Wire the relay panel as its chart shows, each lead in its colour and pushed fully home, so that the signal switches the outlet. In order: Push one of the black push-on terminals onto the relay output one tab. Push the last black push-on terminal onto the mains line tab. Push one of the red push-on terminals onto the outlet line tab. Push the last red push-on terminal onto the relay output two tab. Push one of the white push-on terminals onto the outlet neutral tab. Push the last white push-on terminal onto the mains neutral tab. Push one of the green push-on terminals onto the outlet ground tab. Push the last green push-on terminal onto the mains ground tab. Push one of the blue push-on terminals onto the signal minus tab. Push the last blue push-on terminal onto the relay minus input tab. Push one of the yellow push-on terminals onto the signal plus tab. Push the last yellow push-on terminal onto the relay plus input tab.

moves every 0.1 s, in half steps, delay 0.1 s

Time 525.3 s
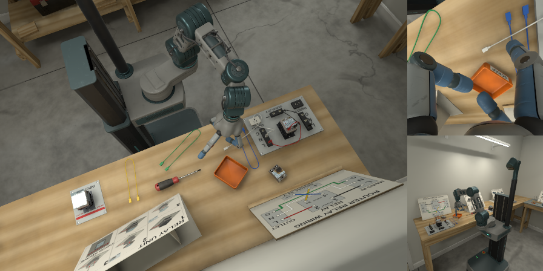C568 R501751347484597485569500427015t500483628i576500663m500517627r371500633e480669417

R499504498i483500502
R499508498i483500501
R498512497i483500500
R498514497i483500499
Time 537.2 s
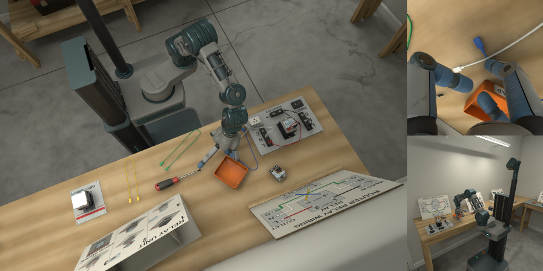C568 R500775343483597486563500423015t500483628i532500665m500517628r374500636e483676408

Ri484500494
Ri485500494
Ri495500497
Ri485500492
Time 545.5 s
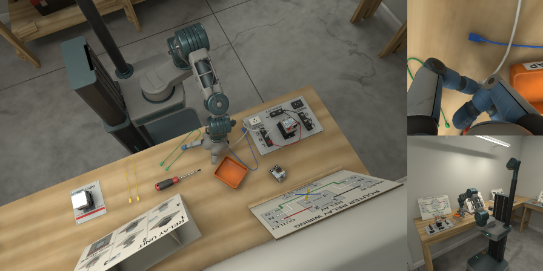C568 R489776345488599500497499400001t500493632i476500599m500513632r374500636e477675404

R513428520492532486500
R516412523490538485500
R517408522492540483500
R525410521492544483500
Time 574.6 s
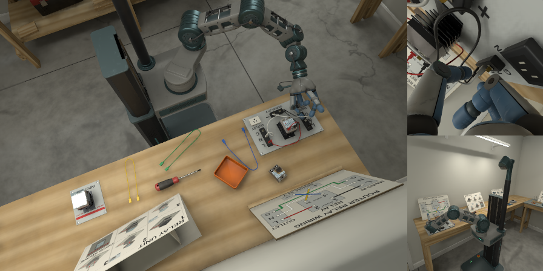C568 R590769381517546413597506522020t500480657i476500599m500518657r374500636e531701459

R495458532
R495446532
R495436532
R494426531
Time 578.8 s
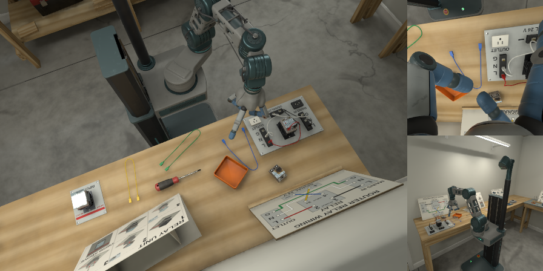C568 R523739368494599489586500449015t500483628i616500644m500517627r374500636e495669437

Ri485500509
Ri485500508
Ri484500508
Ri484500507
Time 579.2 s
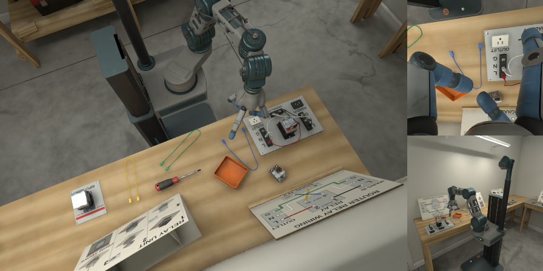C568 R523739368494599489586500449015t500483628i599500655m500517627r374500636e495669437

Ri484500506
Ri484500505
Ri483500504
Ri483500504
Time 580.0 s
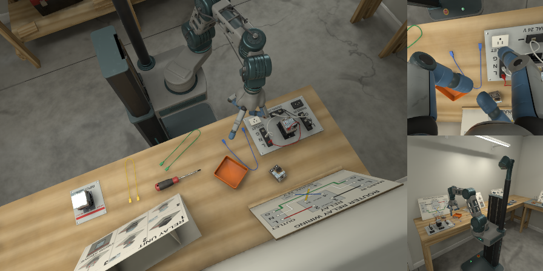C568 R523739368494599489586500449015t500483628i561500666m500517627r374500636e495669437

Ri483500499 B481500500
Ri483500499 B471500500
Ri483500498 B462500501
Ri483500497 B454500501
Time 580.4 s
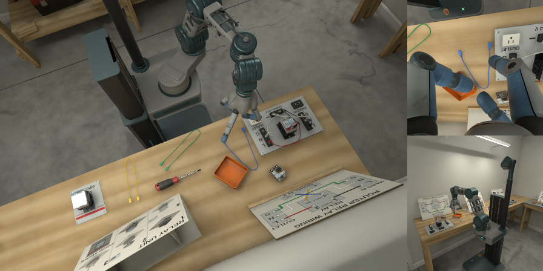C568 R514739364494599489586500449015t500483628i542500665m500517627r374500636e487669435

Ri484500496 B447500501
Ri484500495 B442500500
Ri484500495 B438500500
Ri485500494 B434500501
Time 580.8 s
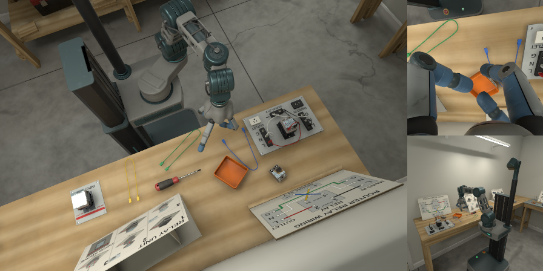C568 R492739355494599489586500449015t500483628i523500661m500517627r374500636e466669426

Ri485500493 B433500501
Ri485500493 B433500501
Ri486500492 B435500501
Ri486500491 B438500501
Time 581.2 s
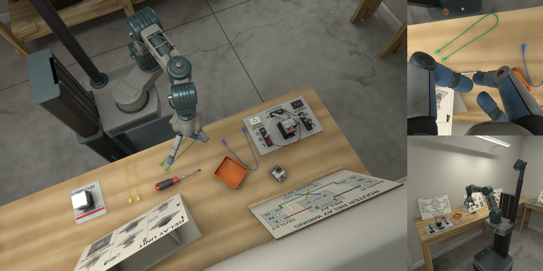C568 R465739345494599489586500449015t500483628i505500653m500517627r374500636e439669415

Ri487500491 B443500501
Ri487500490 B449500501
Ri488500489 B457500500
Ri489500489 B465500500
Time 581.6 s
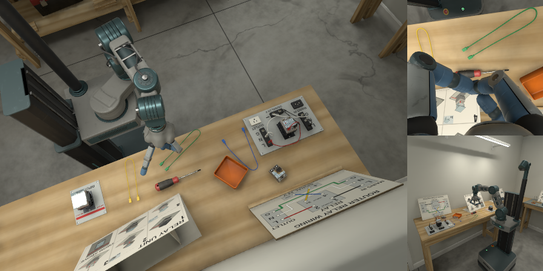C568 R442739336494599489586500450015t500483628i490500643m500517627r374500636e415669406

Ri491500491 B474500500
Ri493500492 B484500500
Ri495500493
Ri496500494
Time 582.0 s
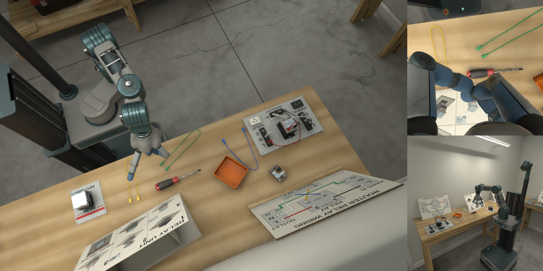C568 R433739332494599489586500450016t500483628i482500634m500517628r374500636e404669402

Ri497500494
Ri497500494
Ri498500494
Ri498500494
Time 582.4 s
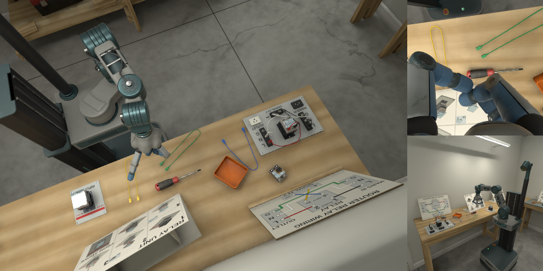C568 R433739332494599489586500450016t500483628i479500628m500517628r374500636e404669402

Ri498500495
Ri499500494
Ri499500495
Ri499500495
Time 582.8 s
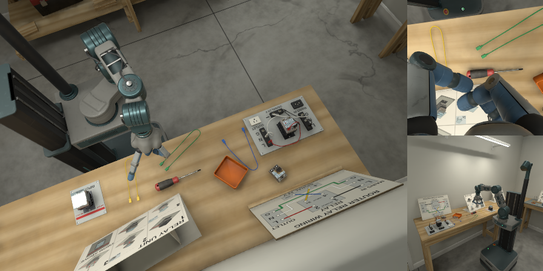C568 R434739332494599489586500450016t500483628i477500621m500517628r374500636e404669402

Ri499500494
R500510497i499500494
R501526494i499500494
R498554488i500500494
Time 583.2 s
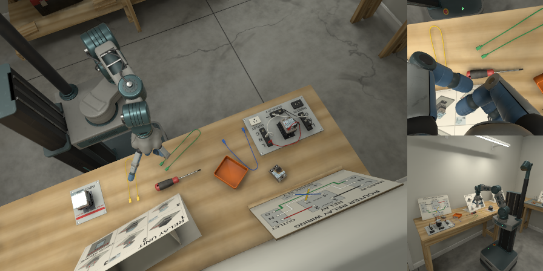C568 R434741332494599489586500450015t500483628i476500615m500517628r374500636e404669401

R496584482i500500495
R497606480500502500500i500500495
R499612483i500500494
R500598490i500500494
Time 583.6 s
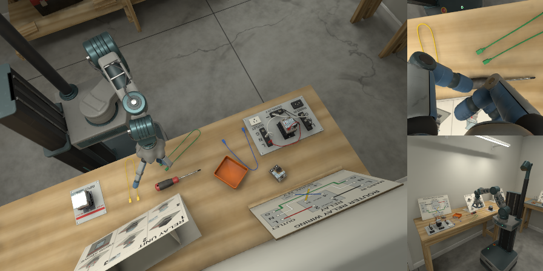C568 R433759328493599490586501449015t500483628i476500609m500517628r374500636e405672396

R499570496i500500494
R499542498i500500494
Ri501500495
R500504500i501500496
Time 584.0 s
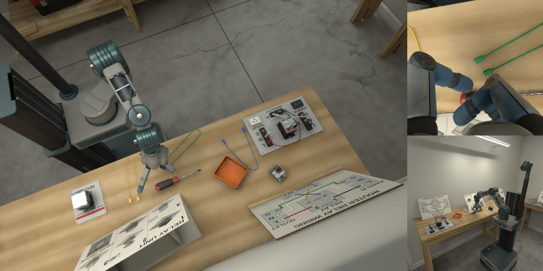C568 R433772327493599490586501449015t500483628i476500602m500517628r374500636e407676391

hold
hold
R500506503
R499516508
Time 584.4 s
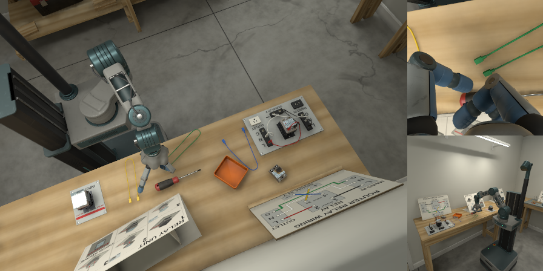C568 R433772327494599489586500449015t500483628i477500599m500517628r374500636e407676391

R498530517
R499540521
R499544521
R498540517
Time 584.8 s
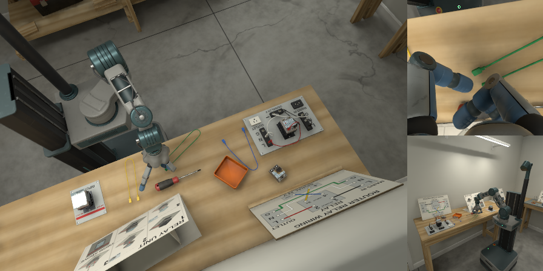C568 R433779331494599490586500449015t500483628i477500599m500517628r374500636e407677392

R499532508
R498524504
R498518501
R500512500
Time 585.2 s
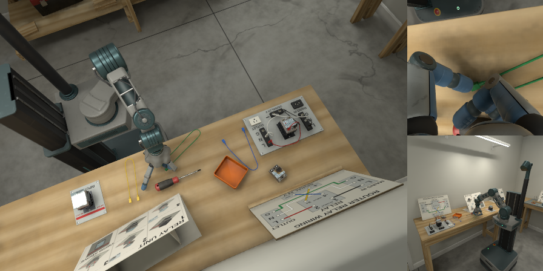C568 R432786332493599490586500449015t500483628i477500599m500517628r374500636e408679391

hold
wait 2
Rt500503502m500498501
hold
hold
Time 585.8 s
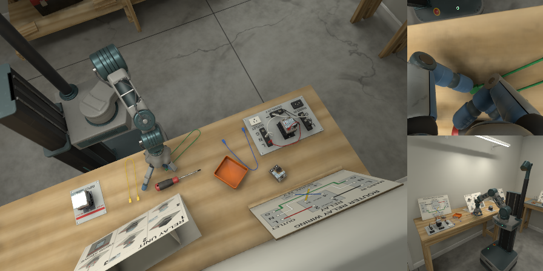C568 R432787332494599489586500449015t500483628i477500599m500517628r374500636e408680390

Rt500503502m500498501
hold
Rt500503502m500498501
Rt500503501
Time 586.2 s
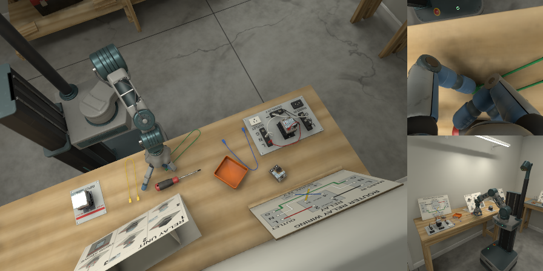C568 R432786332494599490586500449007t500488630i477500599m500514629r374500636e408680390

Rt500503501m500498500
Rt500503501m500498500
Rt500503501
Rt500503501m500498500
Rt500503501m500498500
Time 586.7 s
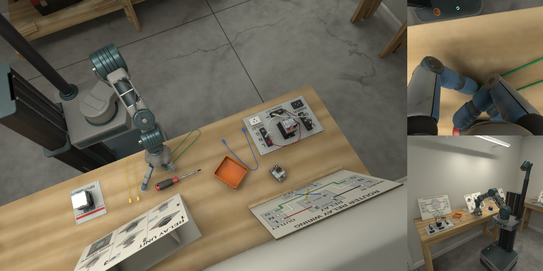C568 R432786332494599489586500449004t500491631i477500599m500514630r374500636e408679390

hold
hold
Rm500497499
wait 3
R502504499m500497498
R502500499
R502494499
R502484499
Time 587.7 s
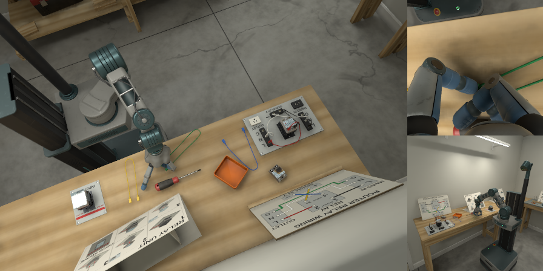C568 R432786333494599489586500449003t500492632i477500599m500514631r374500636e408679391

R502476499t500502499
R500470500t500502500
R500468500
R500472500t500502500
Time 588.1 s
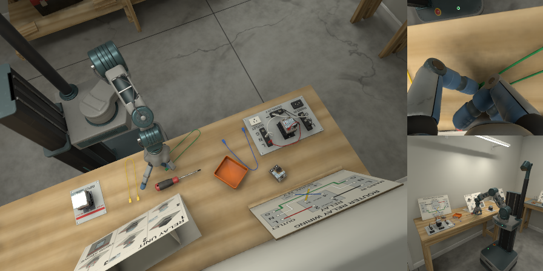C568 R432781332494599489586500449002t500493632i477500599m500514631r374500636e407677392

R500480500
R500490500
hold
hold
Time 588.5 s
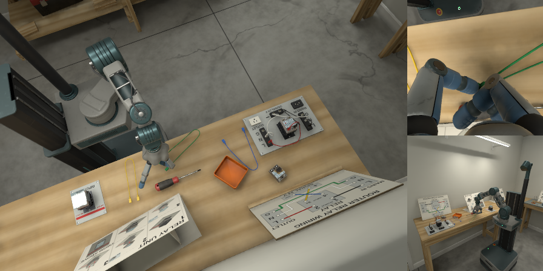C568 R432777332494599489586500449001t500494633i477500599m500514632r374500636e406676394

R507490502502504499500
R515476503503512495500
R526456507507520492500
R536444510511528491500
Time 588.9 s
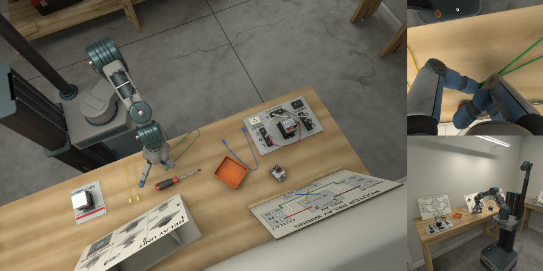C568 R434774333495599491584499446001t500494633i477500599m500514632r374500636e406675394

R550436509511530491500
R561434505507528492500
R571436502499526493500
R580440498494522492500
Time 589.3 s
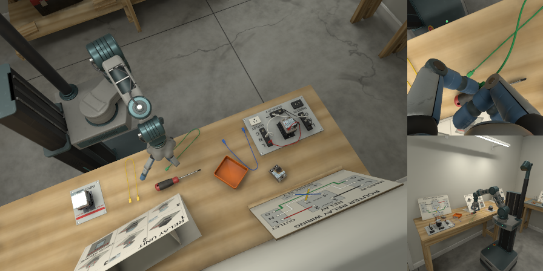C568 R444761335499600497571498430000t500495633i477500599m500513631r374500636e408673395

R586446496492522493500
R588452492492524493500
R590464485492530493500
R589472480495534494500
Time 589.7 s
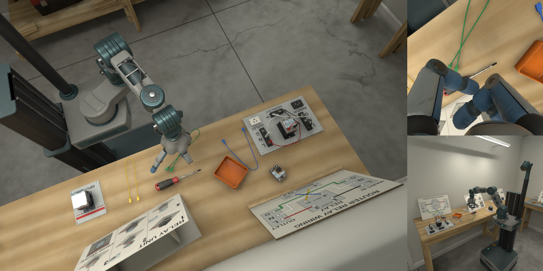C568 R461750334503600492558492419000t500495633i477500599m500512630r374500636e415673395

R587482477497536492500
R578488476497536492500
R560492483498528494500e544528478
R540496489499518496500
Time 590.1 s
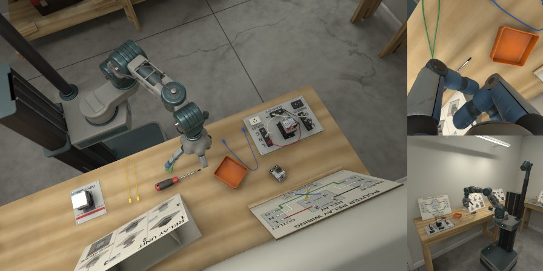C568 R479745329504599488534487407000t500495633i477500599m500512630r374500636e427678389

R521498494
R506498498499502498500
hold
hold
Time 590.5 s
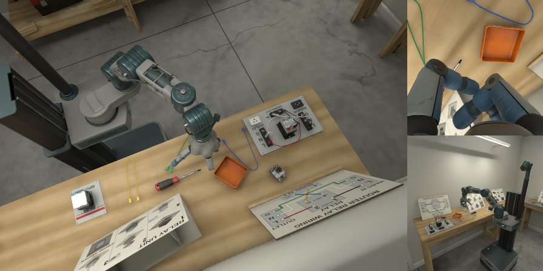C568 R485744328505599487526486404000t500495633i477500599m500512630r374500636e431680387

R500500500
R496500498500496500500t500488495i542500556m500505497r502500502
R490498497500486503500i622500557
R482498497500472503500i642500532r502500502
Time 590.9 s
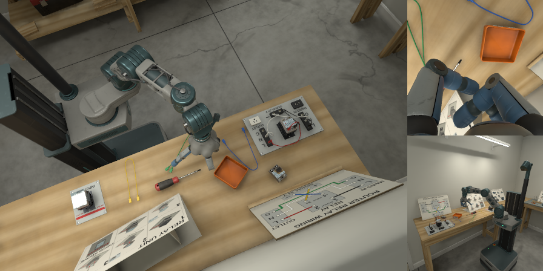C568 R485744328505599487527486405000t500493632i479500609m500513629r374500636e431680387

R472498494499458506500
R462496494498446507500i553500481
R458498492496440508500i515500490
R457498494498438507500i510500492
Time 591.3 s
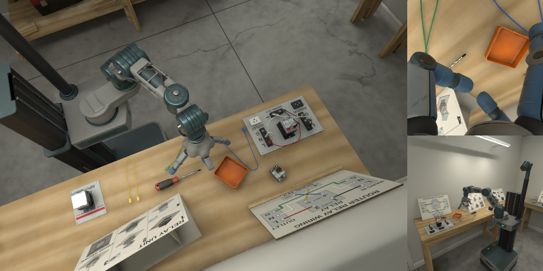C568 R478744326505599487558486420015t500483628i616500645m500517627r376500638e426677388

R457498494499438508500
R457500494497436510500
R458500492497436510500
R459500494498436507500
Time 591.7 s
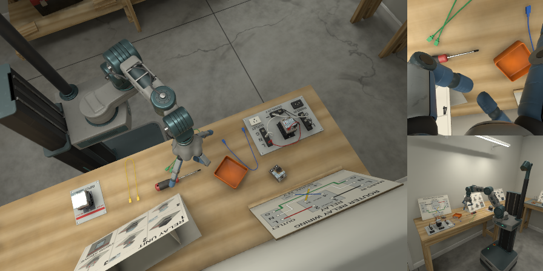C568 R470744325505599488586489450015t500483628i623500639m500517627r376500638e421674389

R458500492498438507500
R457500494496438508500
R457502494497438510500
R458504492499438508500e480500503
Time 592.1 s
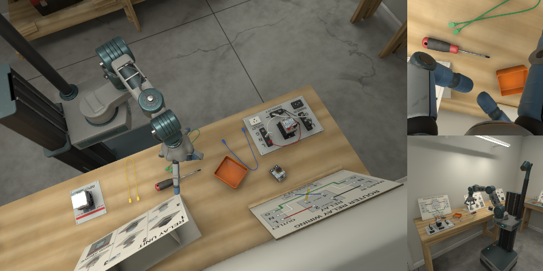C568 R461744324506599488600493494015t500483628i624500638m500517627r376500638e416671390

R460506491498442507500
R468506495497450505500
R478508497498466504500
R488506497500480503500
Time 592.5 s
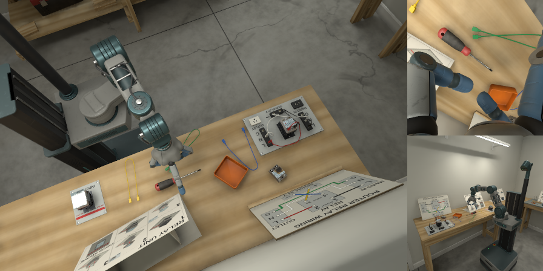C568 R453745322506599489593498536015t500483628i624500638m500517627r376500638e412671391

hold
hold
hold
Rr498500498
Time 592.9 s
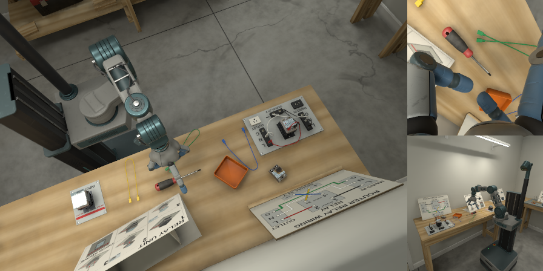C568 R451746322506599489590499544015t500483628i624500638m500517627r376500638e412671391

Ri490500509
Ri488500510
Ri486500511
Ri486500510
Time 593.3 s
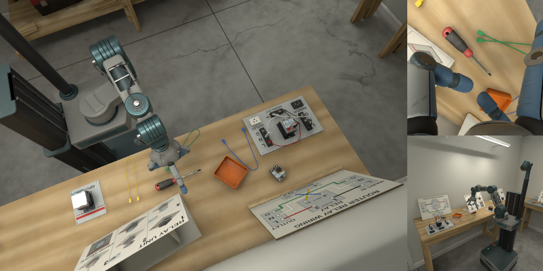C568 R451746322506599489590499544015t500483628i615500646m500517627r374500636e412671391

Ri485500509
Ri485500509
Ri484500508
Ri484500507
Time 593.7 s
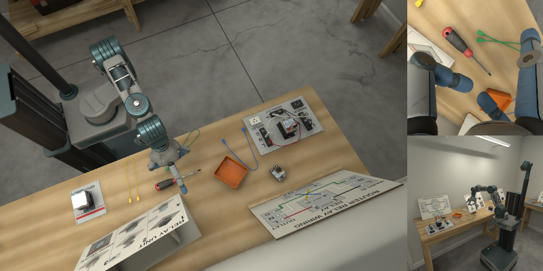C568 R451746322506599489590499544015t500483628i599500656m500517627r374500636e412671391

Ri484500506
Ri483500506
Ri483500505
Ri483500504
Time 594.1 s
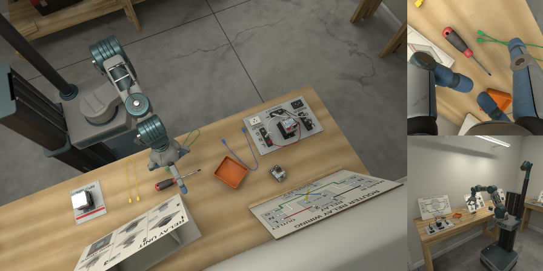C568 R451746322506599489590499544015t500483628i580500664m500517627r374500636e412671391

R498502501i483500503
R498506501i483500502
R500512500i483500501
R500520500i483500501
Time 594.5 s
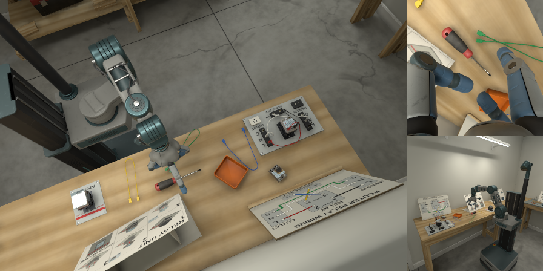C568 R451747322506599489590499544015t500483628i560500668m500517627r374500636e412671391

R500526500i483500500
R500528500i483500499
R500532500i483500498
R500536500i483500497
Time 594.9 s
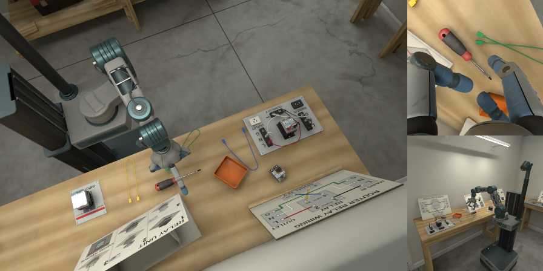C568 R451752322506599489590499544015t500483628i541500668m500517627r374500636e412672390

R500538500i483500496
R500536500i483500496
R500536500i484500495
R498538501i484500494
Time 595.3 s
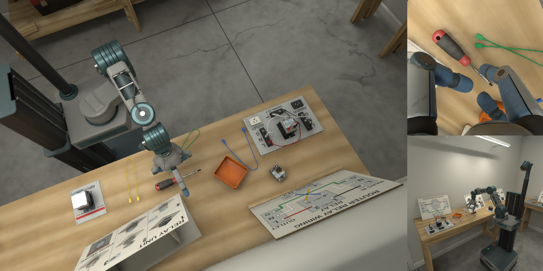C568 R451760322506599489590499544015t500483628i521500664m500517627r374500636e413673388

R500538500498500501500i484500493
R500534500i485500493
R501530502i485500492
R501524502i486500491
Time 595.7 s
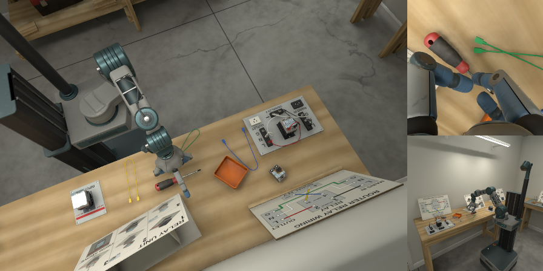C568 R451768322505599489590500544015t500483628i503500656m500517627r374500636e414675387

R500520500i488500492
R498516501i491500493
R500510500i494500494
R500504500i496500495
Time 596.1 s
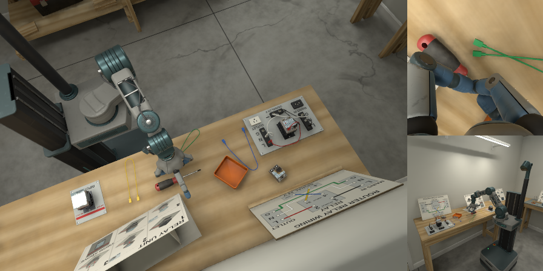C568 R451772322505599489590500544015t500483628i490500648m500517627r374500636e415676386

Ri496500495
Ri496500495
Ri496500495
Ri496500495
Ri496500494
hold
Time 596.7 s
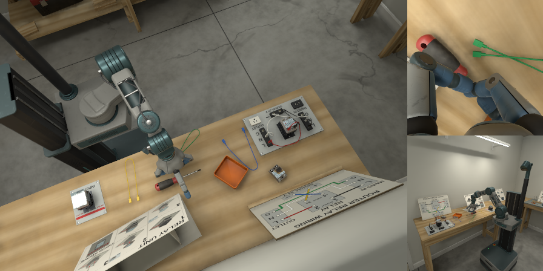C568 R451772322505599489590500544015t500483627i486500641m500517627r374500636e415676386

Ri496500494
Ri496500494
Ri496500494
R498504501i496500494
R497508502i496500494
R495516507i496500494
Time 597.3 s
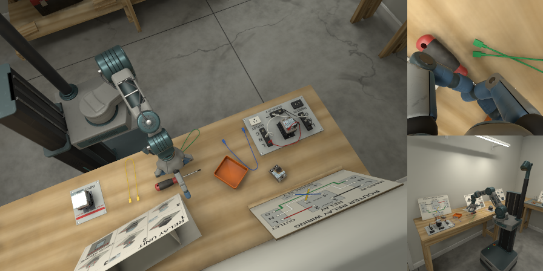C568 R451772322505599489590500544016t500483628i482500635m500518627r374500636e415676386

R492522509i497500494
R489526509i497500494
R487528510i498500494
R489530512i498500494
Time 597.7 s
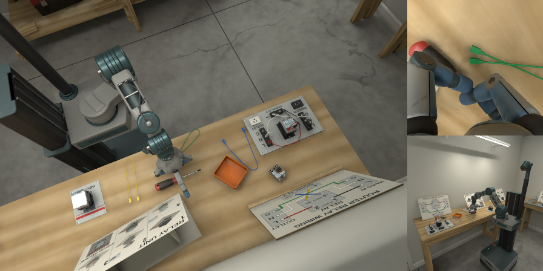C568 R450776324505599489590500544016t500483628i480500630m500518627r374500636e414677386

R490530513i498500494
R492526509i498500494
R494522505i498500494e498514497
R497518502i499500494
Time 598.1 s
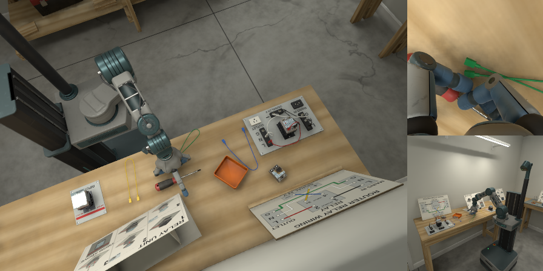C568 R447783326505599489590500544016t500483628i477500623m500517627r374500636e414678385

R498514501i499500494
R502510499i499500495
R500508500i499500494
Ri499500494
